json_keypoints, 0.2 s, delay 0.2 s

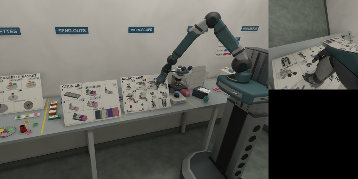R 467 -319 225, -21 -54 -81, 84 33 -44, 31, tips 15 15 124, 15 78 126, 6 44 74. Base. Camera 995 884 796, -22 -87 -43, -97 23 3
{"arm": {"points": [492.3, -254.0, 322.4, 445.6, -327.4, 235.9, 488.2, -310.8, 213.7], "thumb": [14.7, 15.2, 124.3], "index": [14.9, 78.2, 125.8], "middle": [6.5, 43.7, 73.9]}, "base": [0.0, 0.0, 0.000]}

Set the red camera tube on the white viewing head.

{"arm": {"points": [492.6, -253.8, 322.2, 445.7, -327.3, 236.0, 488.3, -310.8, 213.7], "thumb": [14.8, 14.9, 124.3], "index": [14.9, 78.4, 125.8], "middle": [6.5, 43.7, 73.2]}, "base": [28.3, 0.0, 0.002]}
